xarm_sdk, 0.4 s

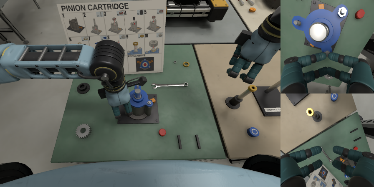R 372 -295 216, 1 0 -100, -86 51 0, 22, tips 19 -19 109, 19 19 109, -19 19 109, -19 -19 109. L 322 60 105, 0 0 -100, -95 -30 0, 3, tips 19 9 109, 19 -10 109, -19 -5 107, -19 5 107. Base. Camera 119 -2 544, 49 -1 -87, -3 -100 0
right.set_servo_cartesian([371.6, -295.3, 216.4, -179.9, 0.4, -120.8])
right.set_gripper_position(165)
right.move_thumb(18.7, -18.8, 108.9)
right.move_index(18.6, 19.1, 109.3)
right.move_middle(-18.6, 19.1, 109.3)
right.move_ring(-18.6, -18.9, 109.3)
left.set_servo_cartesian([322.3, 59.8, 105.3, 179.8, -0.1, -72.7])
left.set_gripper_position(22)
left.move_thumb(18.6, 9.3, 108.9)
left.move_index(18.6, -9.7, 109.1)
left.move_middle(-18.6, -4.7, 106.8)
left.move_ring(-18.6, 4.9, 106.7)
base.move(0.0, 0.0, 0.0)

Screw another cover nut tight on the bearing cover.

right.set_servo_cartesian([371.5, -295.5, 216.3, -179.9, 0.4, -120.8])
right.set_gripper_position(162)
right.move_thumb(18.7, -18.6, 109.4)
right.move_index(18.6, 19.0, 109.4)
right.move_middle(-18.6, 19.0, 109.4)
right.move_ring(-18.6, -18.8, 109.4)
left.set_servo_cartesian([337.1, 57.9, 104.8, 180.1, 0.0, -119.7])
left.set_gripper_position(4)
left.move_thumb(18.6, -3.3, 98.8)
left.move_index(18.6, 9.3, 92.0)
left.move_middle(-18.6, 8.7, 94.2)
left.move_ring(-18.6, -8.9, 93.3)
base.move(-0.1, 0.0, 0.0)
